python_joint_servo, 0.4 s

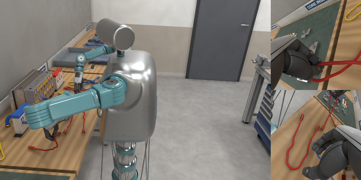R joints 75 78 -88 112 112 -58 -64, 356 -307 156, -1 -5 -100, 7 100 -5, 45, tips 15 17 125, 21 77 126, 4 77 125. L joints 90 38 -112 136 50 -107 148, 354 204 150, 0 0 -100, -68 -74 0, 0, tips 14 -46 122, 22 -50 125, 5 -43 123. Torso joints 403. Base. Camera -91 1125 919, 4 -89 -45, -100 -6 4
right.servo_j([1.317, 1.369, -1.540, 1.950, 1.949, -1.013, -1.113])
right.gripper.move(0.045)
right.move_thumb(0.015, 0.017, 0.125)
right.move_index(0.021, 0.077, 0.126)
right.move_middle(0.004, 0.077, 0.125)
left.servo_j([1.563, 0.663, -1.953, 2.367, 0.880, -1.872, 2.576])
left.gripper.move(0.000)
left.move_thumb(0.014, -0.046, 0.122)
left.move_index(0.022, -0.050, 0.125)
left.move_middle(0.005, -0.043, 0.123)
torso.move(0.403)
base.move(0.000, 0.000, 0.000)

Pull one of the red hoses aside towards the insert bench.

right.servo_j([1.319, 1.371, -1.539, 1.952, 1.950, -1.016, -1.111])
right.move_thumb(0.015, 0.016, 0.125)
left.servo_j([1.429, 0.624, -2.053, 2.319, 0.785, -1.874, 2.770])
left.move_thumb(0.020, -0.079, 0.102)
left.move_index(0.018, -0.022, 0.110)
left.move_middle(0.005, -0.033, 0.117)
torso.move(0.401)
